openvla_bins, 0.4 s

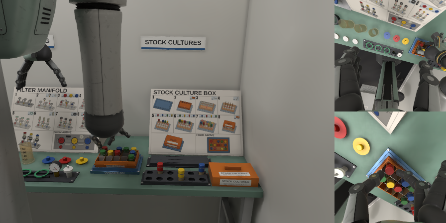R -258 130 1012, -2 95 31, 72 -20 67, 25, tips 0 -22 145, 23 103 129, 0 21 147, -23 102 130. L -466 -105 914, -1 95 31, 98 -5 18, 126, tips 0 76 145, 23 -74 147, 0 -74 147, -23 -74 147. Base. Camera 529, 1 -95 -32

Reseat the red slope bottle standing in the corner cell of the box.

128 133 129 128 128 128 51 128 128 128 128 128 128 128 128 128 128 128 128 128 128 128 128 128 128 255 128 128 128 128 128 128 128 128 128 128 128 128 128 128 128
